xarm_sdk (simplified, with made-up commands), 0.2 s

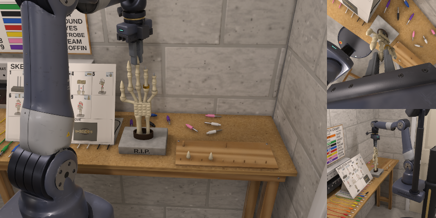R 503 -36 334, 0 0 -100, 93 -36 0, 14. Base. Camera -329 -404 674, 82 28 -50, 31 -95 -1
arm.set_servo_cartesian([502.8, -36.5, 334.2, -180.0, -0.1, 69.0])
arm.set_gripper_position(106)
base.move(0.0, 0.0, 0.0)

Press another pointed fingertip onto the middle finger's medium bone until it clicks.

arm.set_servo_cartesian([502.3, -36.6, 329.8, -180.0, -0.1, 69.0])
arm.set_gripper_position(0)
base.move(0.1, 0.2, 0.0)
